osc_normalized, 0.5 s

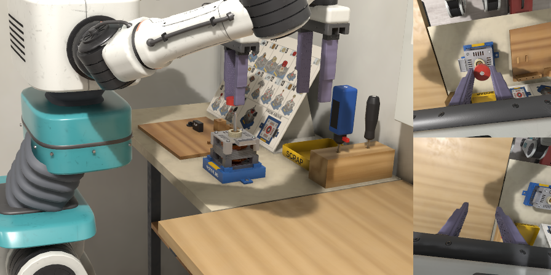R 438 -274 267, 0 0 -100, 0 100 0, 64. L 418 16 184, 0 1 -100, -1 100 1, 37. Base. Camera -267 -1302 575, 40 86 -31, 91 -42 2

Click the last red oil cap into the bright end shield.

[0.000, 0.000, 0.000, 0.000, 0.000, 0.000, 0.00, 0.004, -0.041, -0.045, 0.000, 0.000, 0.000, 0.58, 0.000, 0.000, 0.000]
